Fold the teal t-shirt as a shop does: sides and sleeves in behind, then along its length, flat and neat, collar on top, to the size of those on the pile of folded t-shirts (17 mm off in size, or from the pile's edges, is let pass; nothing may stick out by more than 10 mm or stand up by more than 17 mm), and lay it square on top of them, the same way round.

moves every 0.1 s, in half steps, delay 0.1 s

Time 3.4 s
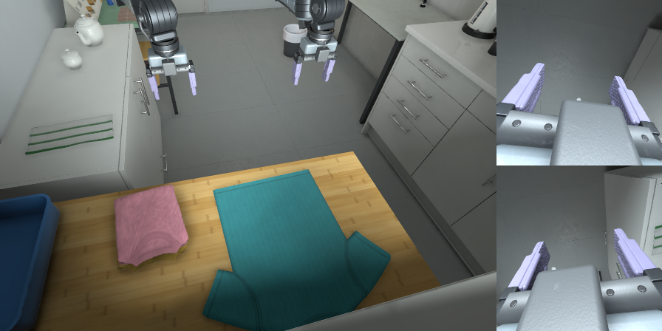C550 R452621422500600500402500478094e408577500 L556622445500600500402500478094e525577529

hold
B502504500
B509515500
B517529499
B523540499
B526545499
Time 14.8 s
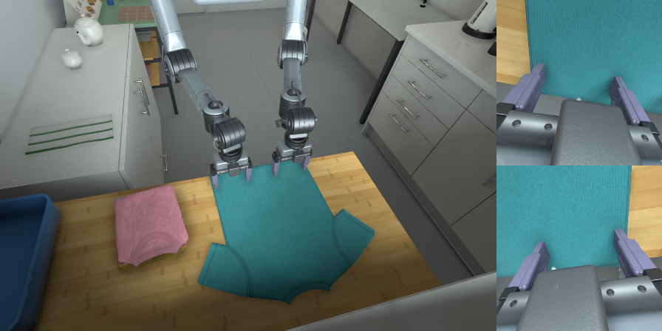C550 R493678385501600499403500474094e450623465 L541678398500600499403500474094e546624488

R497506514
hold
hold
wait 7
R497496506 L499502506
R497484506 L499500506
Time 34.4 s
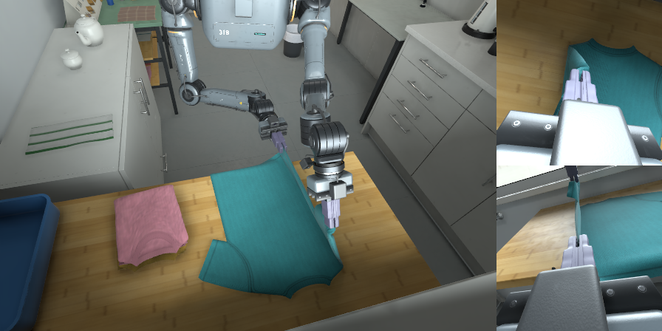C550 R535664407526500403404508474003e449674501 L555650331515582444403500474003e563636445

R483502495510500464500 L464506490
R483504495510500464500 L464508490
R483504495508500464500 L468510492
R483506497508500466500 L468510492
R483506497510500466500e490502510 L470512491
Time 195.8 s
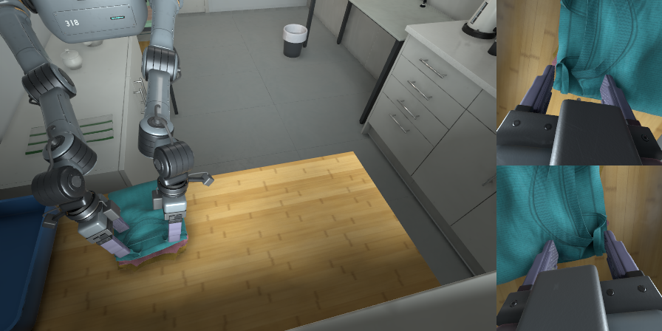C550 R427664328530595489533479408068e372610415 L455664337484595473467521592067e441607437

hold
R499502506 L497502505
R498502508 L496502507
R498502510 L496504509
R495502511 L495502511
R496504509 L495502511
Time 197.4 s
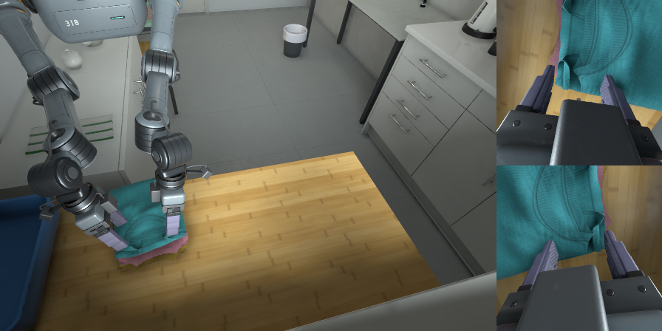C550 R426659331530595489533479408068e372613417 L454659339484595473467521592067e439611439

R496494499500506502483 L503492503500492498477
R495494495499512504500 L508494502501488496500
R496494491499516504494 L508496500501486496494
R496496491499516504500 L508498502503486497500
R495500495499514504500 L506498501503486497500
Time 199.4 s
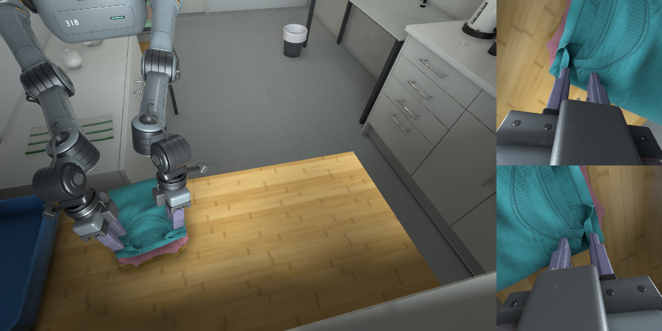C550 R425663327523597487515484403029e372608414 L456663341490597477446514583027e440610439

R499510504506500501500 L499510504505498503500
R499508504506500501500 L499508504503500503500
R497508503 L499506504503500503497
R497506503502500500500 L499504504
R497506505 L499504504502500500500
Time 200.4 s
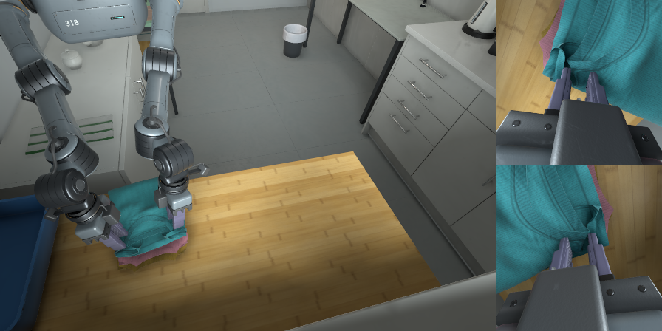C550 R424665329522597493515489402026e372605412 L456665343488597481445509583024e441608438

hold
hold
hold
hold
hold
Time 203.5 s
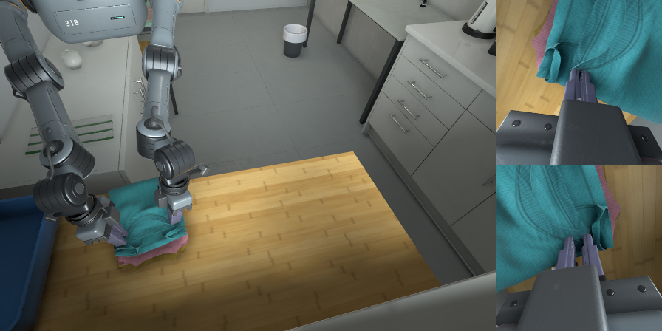C550 R424666330521598500515496401009e371600409 L455666344484598485444503583002e442606437

R499504506 L497502503
L497504503
R499504506 Le498496498
L497504503
hold
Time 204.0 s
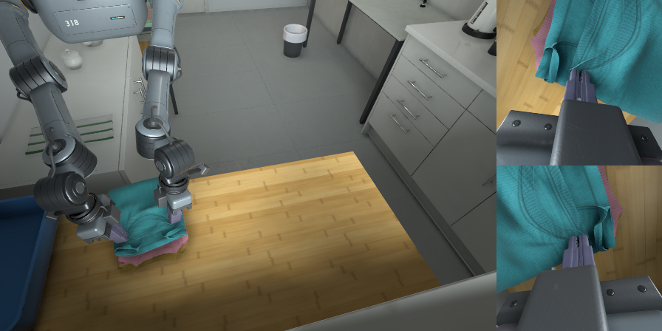C550 R424666331521598499515496401002e371602410 L455666344484598485444504583002e441606437

R499502504500500500500 L497502503
R499498504498500500500 L499498504498500498500
R498494502496500499500 L500494502497500497500
R498490500492500498500e506514511 L500490500495500497500
R500486498492500500500e505516513 L501484496493500494500
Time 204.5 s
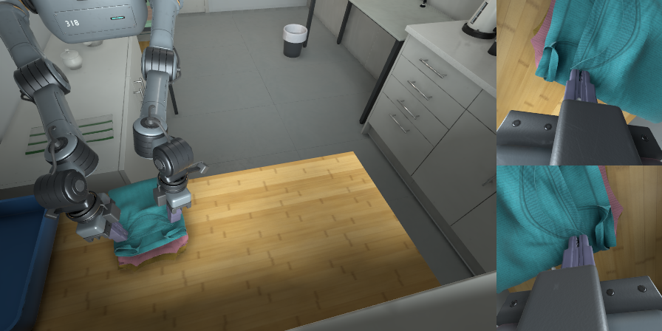C550 R424665332522598498515494401002e372605412 L455665345485598484444506583002e441608438

R502486498492500500500e502518511 L500486498493500494500
R500488498494500499500 L498490500495500497500
R502492500496500499500
L500496498
hold
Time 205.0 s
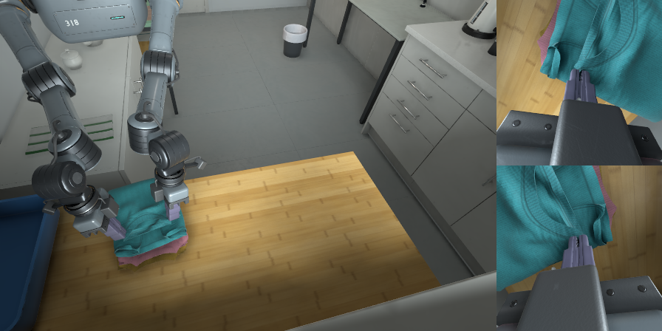C550 R424662331522597492515488402002e372609415 L455662344489597479445512583002e439611439

hold
R498500500
hold
hold
hold
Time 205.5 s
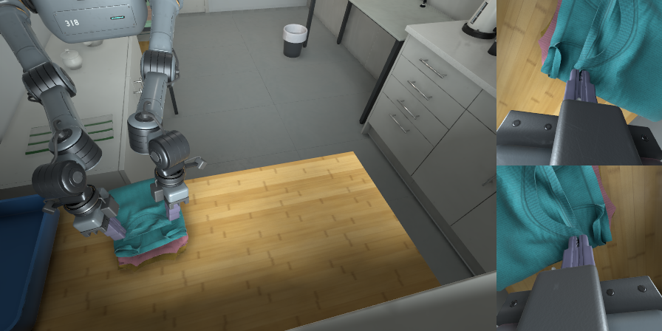C550 R424662331522597491515488402002e372609415 L455662344489597479445512582002e439611439

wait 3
R500498500 L500498500498500498500
R500496498498500500500 L500496500
R500494498 L500496498498500500500
R502494498496500499500 L503494497496500499500
R502492498 L503492497497502497500
R500494498496500499500 L501492496497502497500
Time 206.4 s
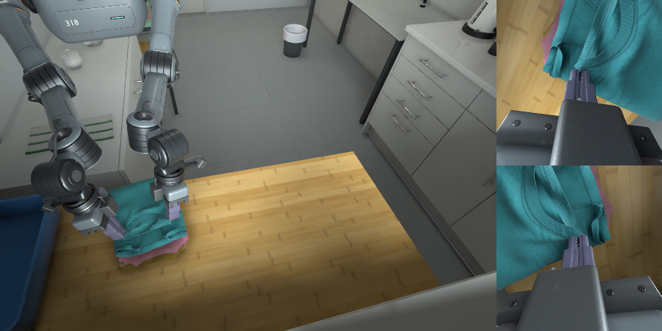C550 R424661331523597490515486402002e372609415 L455661344490597477445514582002e439612440

R501490494494500499500 L501492494497502497500
R502492492494500499500 L502492492495502497500
R504492493494500499500 L504492491495502497500
R502494492492500498500 L504494491495502497500
R504494491492498498500 L506494489493502496500
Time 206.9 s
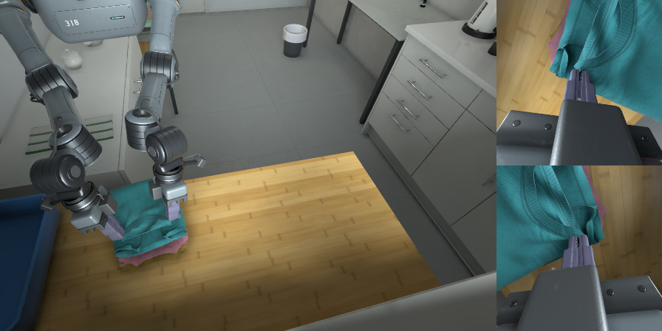C550 R424659329524596485515481403002e372611416 L456659342492596473447518583002e439612440

R504496491492498498500 L505496487493502496500
R505496489492500498500 L505496487493502496500
R503498488494500499500 L505496487493502496500
R503498488494498499500 L506498489493502496500
R502498490494498499500 L505498489494502499500
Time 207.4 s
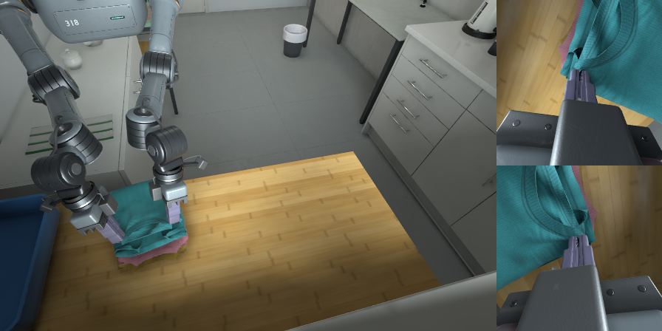C550 R425657327525594479515475405002e373612417 L457657339494594467449525582002e438613440

R502500492497498497500 L504500491496502499500
R504500493497500497500 L504500493497502497500
hold
hold
hold
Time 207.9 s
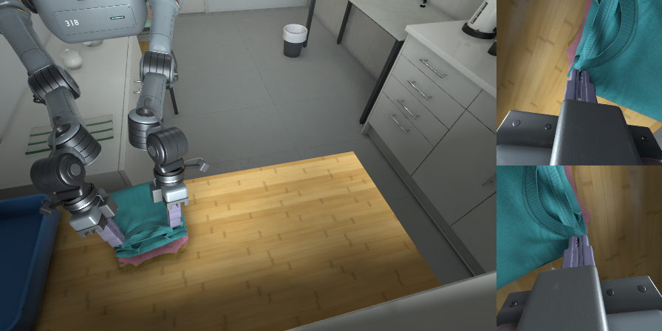C550 R426657325527593476516471406002e373612417 L458657337495593464451529582002e438613440

hold
R500500498 L503500497
R501500496498500500500 L503500495498500500500
R502498492 L504498493496500499500
R502500492496500499500 L502500492496502499500
R502500492 L504500491
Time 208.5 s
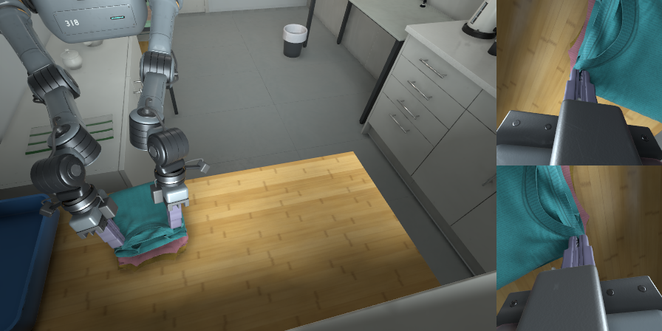C550 R427657324527593475516470406002e373612417 L458657336495593463452531582002e438612440

R503500495498500500500 L505500489498502498500
R504498491496500499500 L505500489497500497500
R502502490 L505500489497500497500
R502506492498498502500 L504504491
R502506492496500501500 L506504491496500499500
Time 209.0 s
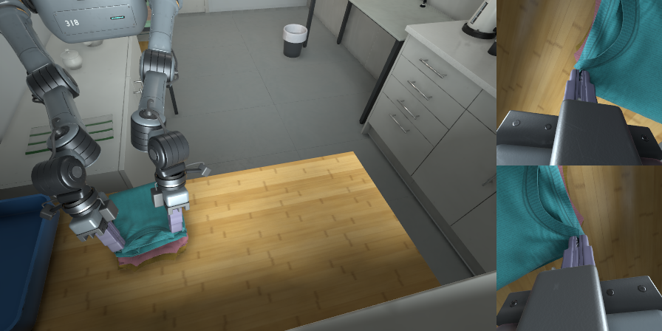C550 R427658322528592472516467407002e373611416 L459657333497592461453533582002e438611439

R502504492 L504504493
R501506496 L501508496
R501506496 L501508496
R501506496 L503506497
R500506498 L502506498
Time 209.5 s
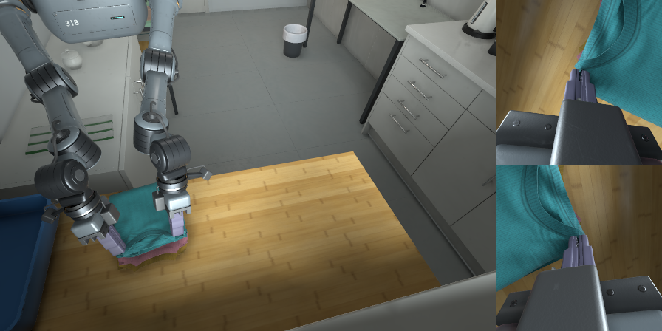C550 R428659320528592471516466407002e373610416 L460659331497591460453534581002e439610439

R500506500 L500506498
R500504500 L500506498
R500504500 L500506500
hold
R500502500 L500502500
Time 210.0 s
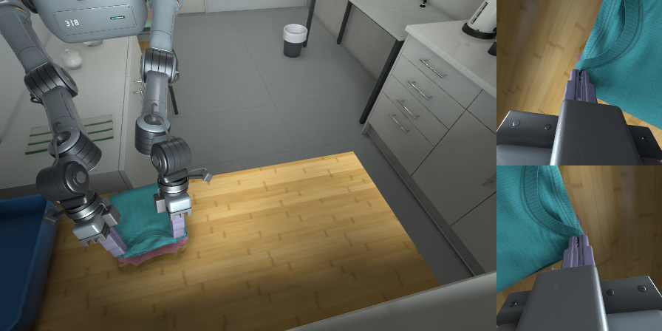C550 R428660320528592471516466407002e373610415 L460661331497591460453534581002e439609438

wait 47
R500500500500500500512 L500500500500500500512
hold
hold
hold
hold
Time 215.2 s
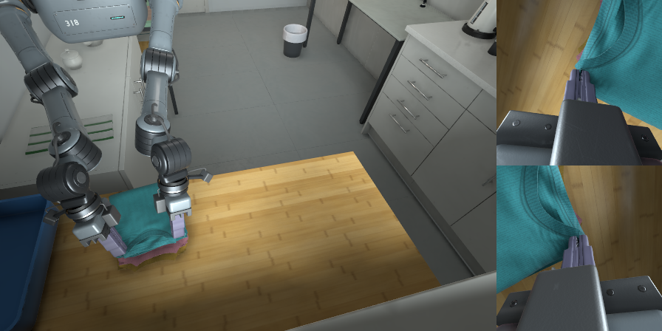C550 R428661320528592471516466407008e373610415 L460661331497591460453534581002e439609438

hold
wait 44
R500500500500500500510 L500500500500500500510
hold
R500500498
L500498498
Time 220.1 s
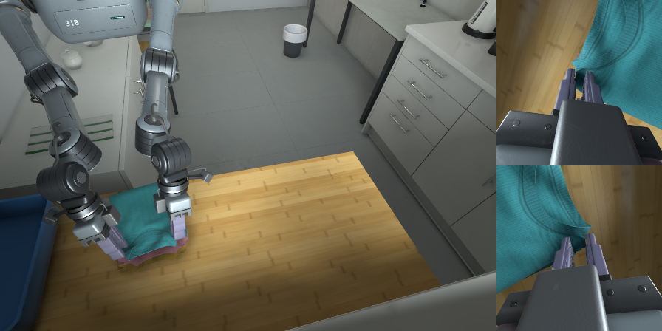C550 R428661320528592471516466407024e373610415 L460661331497591460453534581014e439609438

hold
L502500500
hold
hold
R500500500500500500510 L500500500500500498510
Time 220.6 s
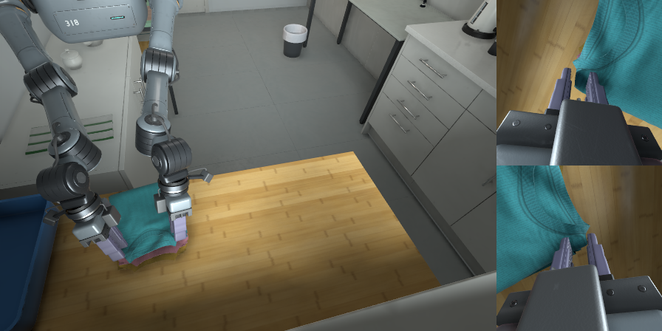C550 R428661320528592471516466407024e373609415 L460661331497591460453534581024e439609438

R501498496498500500500 L501498496498500498500
R501496494 L503498495
R502496492496500499500 L504496493496500499500
R503496488494500499500 L506494489495500497500
R500496490 L504496491
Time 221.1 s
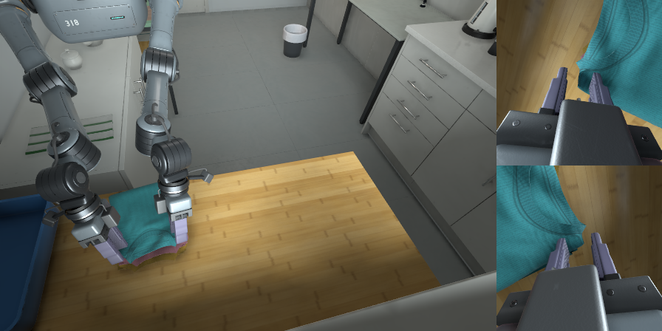C550 R428660318528591468516463408034e373609415 L461660329498591458454537581034e439609438

R500494490496500499500 L504496493497500497500
R502492492 L503494495
R502492500498498500500 L500492498498502500500
R500490500498498500500 L500488500
R500488500498498500500 L500486500498502500500
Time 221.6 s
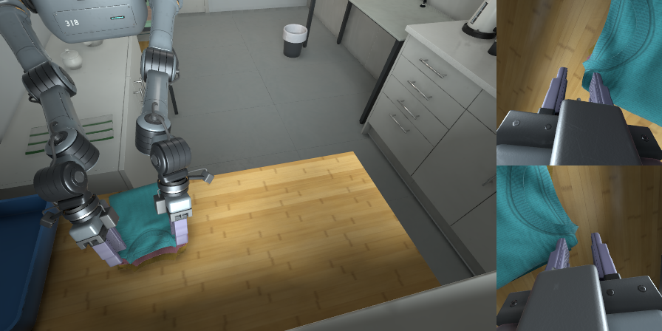C550 R428658316529590466516461410034e373609415 L462658328499589455455540580034e440609438

R500484502498496500500 L500484502498504500500
R499480504498494500500 L499482504498506500500
R499480506500494500500 L498480508500506500500
R496480509500492500500 L495480511500508500500
R493484513500490498500 L495482513500510500500e492512507
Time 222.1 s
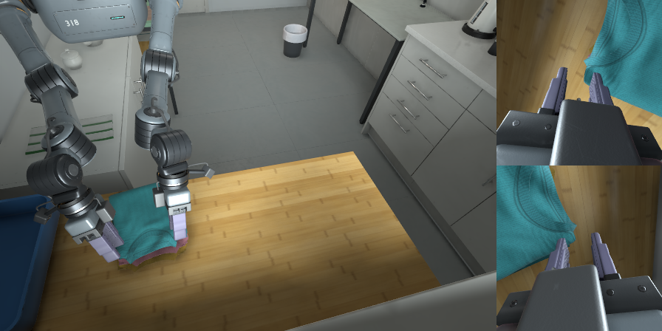C550 R428653317531589466520459411034e372610416 L462653329497589454459541581034e439611439

R490488516500490498500 L494486517500508502500e492512507
R492490517500492498500 L494488517500508502500
R495490513500494498500 L495490513500508502500
L498496508
hold
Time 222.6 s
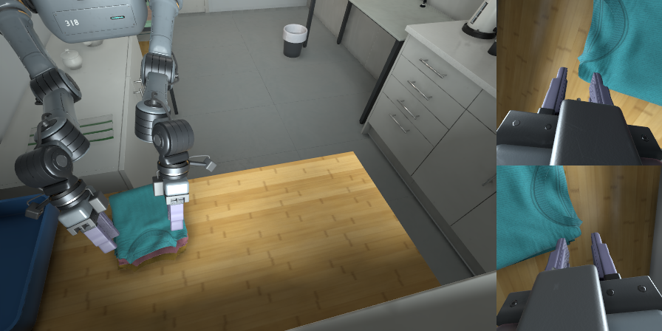C550 R426650321535589469526459413034e371616418 L460650333493589454465541584034e437614441

R500500500
hold
R500500502500500500496 L500500502500500500496
R496502509 L498500510
R493502521500498502492 L493502521500500498492
R490502528 L489504530
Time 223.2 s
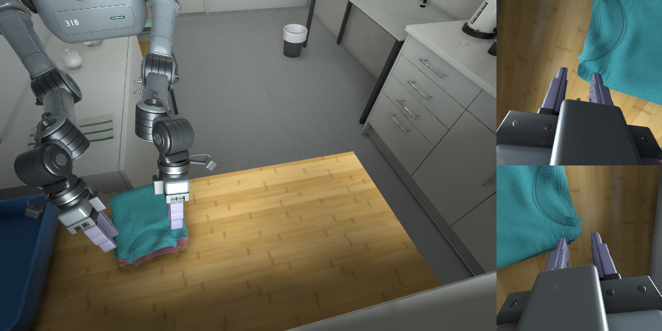C550 R426650322535589469526459413034e371617419 L460650334493589454465541584034e437616442

R488502534502500502495 L486502534502500498487
R487502538501500504500 L486500538502502498500
R484502544499500504495 L484500544503502497496
R483502549499498504500 L481504551
R482504555501498504500 L480504555502500498500
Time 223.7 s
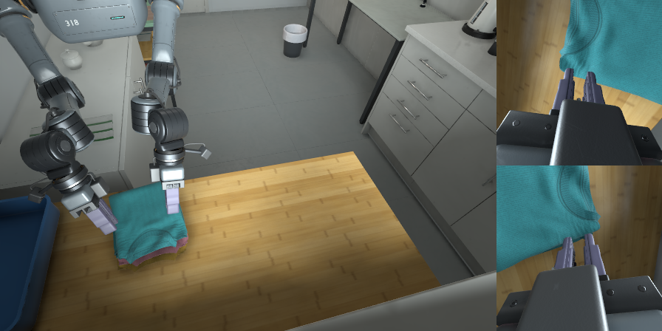C550 R422650332532589469528460413017e367627425 L456650344495589456466540585017e437626449

R482502555 L479502557505502497500
R482502553501500504497 L479502557505502497496
R483506551503500507500e466526507 L480506553505500497500
R483508549e466522505 L481510549505500497500
R487508540502498502500 L485510542
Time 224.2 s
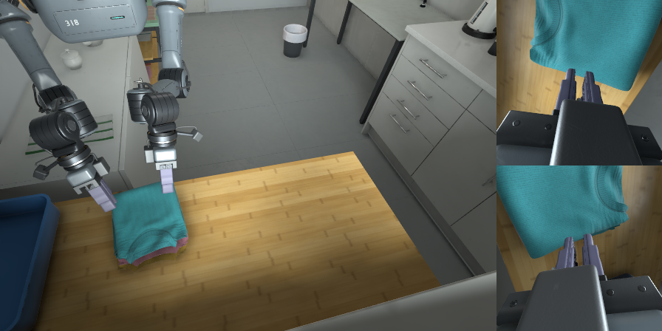C550 R417651347528591470530462413014e358637430 L451651360497591458468539586013e443637460

R491510533 L488510534e518514520
R493510521 L493510523
R495510513 L495512513
R496512509 L496512509
R496514507 L496514507
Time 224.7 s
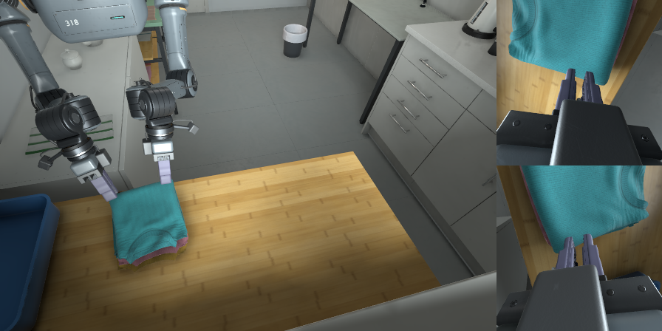C550 R415654355528591471532462413014e352641433 L448654368498591459468538587013e447641466

L499508504
hold
R500500498
hold
hold
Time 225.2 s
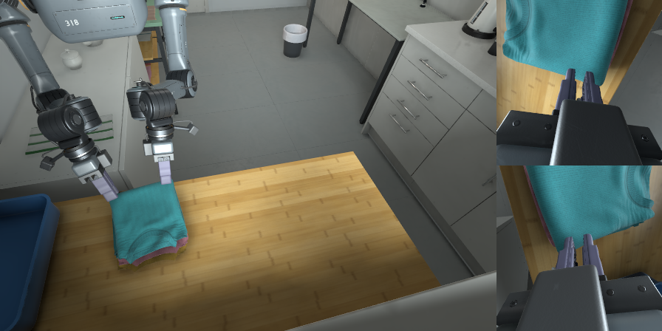C550 R414655356528591471532462413014e352642434 L447656369498591459468538587013e447642467

R500504500 L500504500
R500508500 L500508500
R500512502 L500512502
R498514502 L502516502
R498516502 L502518502
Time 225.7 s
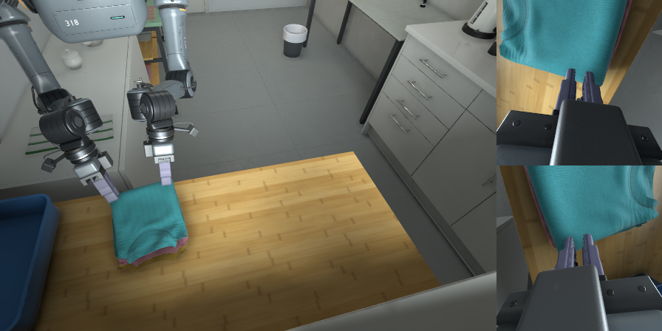C550 R414657356528592471532463413014e352643435 L447658369498591460468538587013e446643467

R500518502 L500520502
R500520502 L500518502
R498520502 L500518502
R498516502 L500516502
R500512502 L500512500
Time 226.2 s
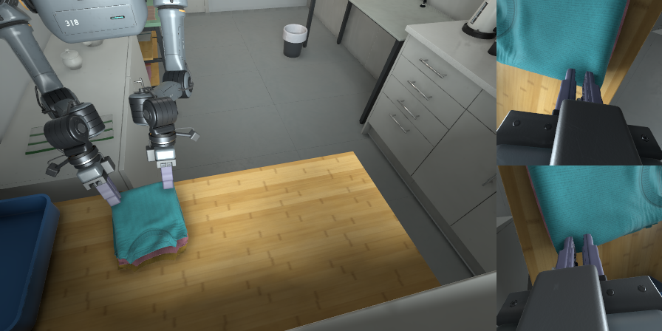C550 R414662357528592471532463413014e352644438 L447663370497591460468538587013e443644470

R500508500 L500508500
R500506500
L500502500
R500502502 L500502500
hold
hold
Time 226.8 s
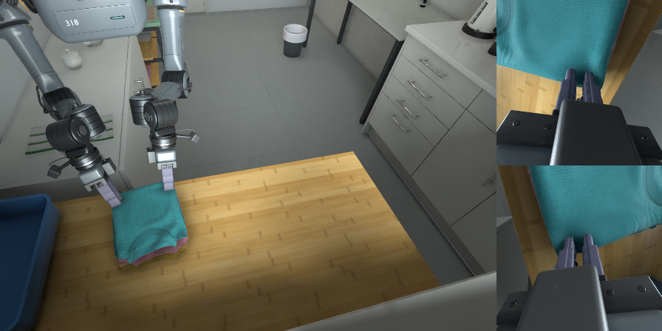C550 R414664357528591471532462413014e352645440 L447664370498591459468538587013e441645470

R500502500 L500502500
R500504500 L500504502
R500506502 L500506502
R500506502 L500506502
R500506502 L500508502
R500508502
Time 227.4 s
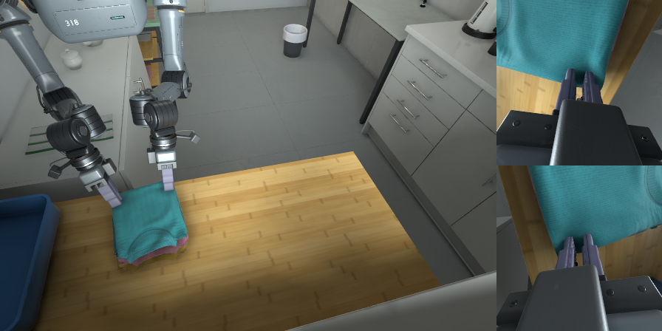C550 R414665357528591471532462413014e353645440 L447665370498591459468538587013e441645471

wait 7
R500502502 L500502500
R500498500 L500498500
R500490500 L500490500
R502482498 L500482500
R503474497 L500476498
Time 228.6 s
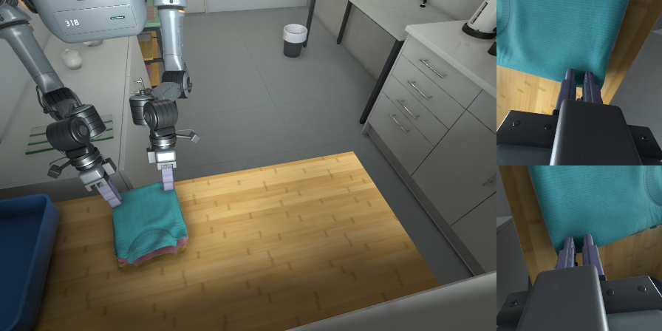C550 R414664357528592471532463413014e352645439 L447664370498591460468538587013e442645470

R501472496 L501472496
R501474496 L501474496
R502478498 L500478498
R502482498 L500484498
R502488498 L500488498
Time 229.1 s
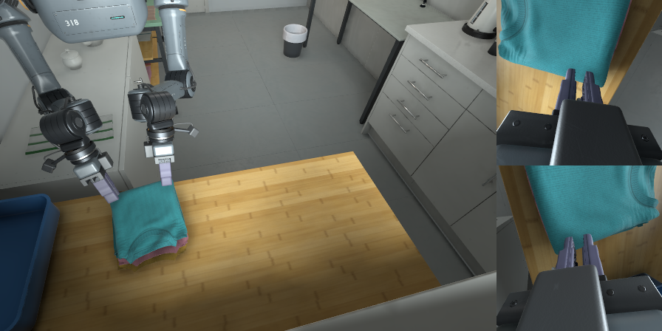C550 R414657356528592471532463413014e352643435 L447657369498591460468538587013e446643468

R500494498
hold
hold
L500500500
hold
R500500498502500502500 L501500496502500500500
